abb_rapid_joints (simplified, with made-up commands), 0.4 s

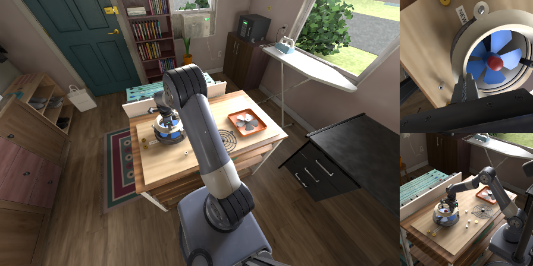R joints -10 49 74 0 57 -72, 573 97 166, 0 1 -100, 99 -14 0, 4. Torso joints 578. Base. Head -22 52. Camera 11 126 796, 57 -23 -79, -37 -93 0
MoveAbsJ [-10.5,48.6,74.0,0.4,57.2,-71.6], v10, fine, tool0;
g_MoveTo 3.9;
Set_torso [577.8];
Set_base [0.0,0.0,0.0];
Set_head [-21.9,52.0];

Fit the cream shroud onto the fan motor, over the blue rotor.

MoveAbsJ [-10.5,51.9,74.6,0.4,53.1,-71.6], v100, fine, tool0;
g_MoveTo 4.2;
Set_head [-21.8,51.8];
